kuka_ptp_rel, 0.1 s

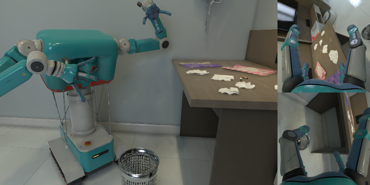R joints 46 55 -16 134 95 -58 55, 410 -92 706, 9 90 -43, 97 3 25, 86, tips 0 -51 123, 95 0 110, 0 49 123, -95 0 110. L joints 41 88 54 131 -74 90 -75, 377 328 977, 81 -40 -42, -54 -78 -31, 126, tips 0 73 123, 73 0 123, 0 -73 123, -73 0 123. Torso joints 103. Camera 1132 -401 898, -74 59 -31, 62 78 0

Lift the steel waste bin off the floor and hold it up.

R: PTP_REL {A1 0.92, A2 -0.83, A3 -3.73, A4 -0.36, A5 -4.35, A6 -1.02, A7 0.04}
R: GRIP(75.6)
R: SET_thumb({thumb_x 0.0, thumb_y -2.9, thumb_z -0.1})
L: PTP_REL {A1 -0.95, A2 2.41, A3 -1.67, A4 -1.19, A5 -0.51, A6 0.79, A7 0.83}
